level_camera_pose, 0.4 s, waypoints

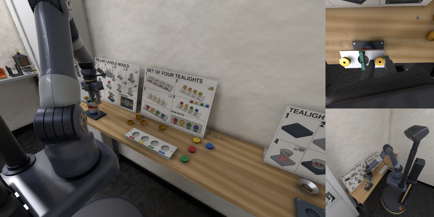R -392 420 793, 0 100 -1, 96 0 -29, 32. Base. Camera 535, 1 51 86, 100 -1 0
R402605448500600499596500471032 B500500500

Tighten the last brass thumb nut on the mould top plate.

R402605448500600500598500479000
